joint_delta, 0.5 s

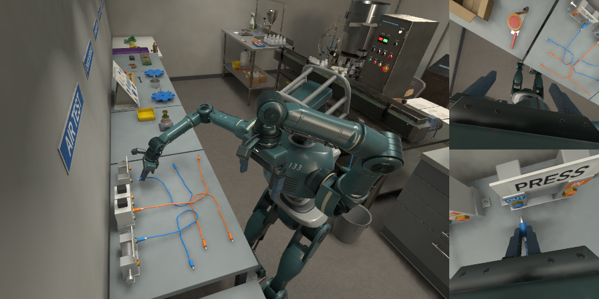R joints 95 80 -111 87 -102 51 30, 496 -547 52, 40 -14 -91, -29 -96 2, 11. L joints 160 17 -130 71 -28 107 -142, 393 139 501, 0 0 -100, 0 -100 0, 110. Torso joints 402. Base. Camera 777 482 952, -50 -64 -58, -81 59 5

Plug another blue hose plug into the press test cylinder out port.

R493473505458523495475489 L500500500501500500500500 B500500500
